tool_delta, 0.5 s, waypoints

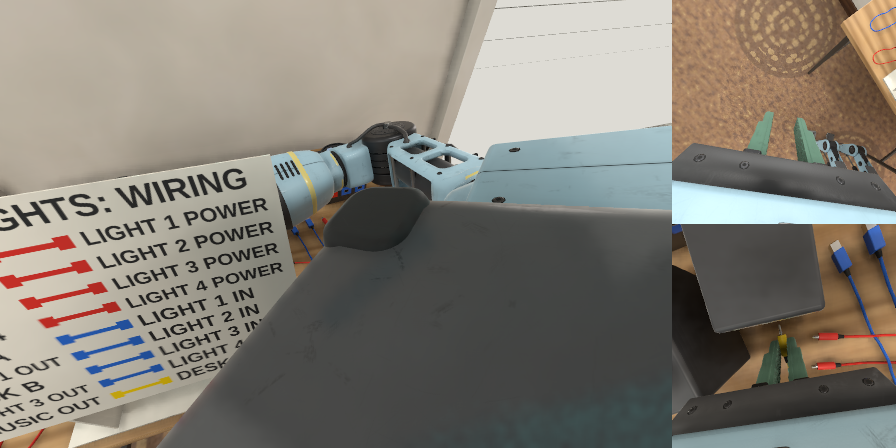R -193 518 360, -6 96 27, 97 0 23, 10. L -464 233 -461, -29 94 18, 54 0 84, 30. Base. Head -58 48. Camera 565, 0 74 67, 100 0 0

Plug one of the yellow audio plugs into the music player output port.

R510501504500500501490 B500500500
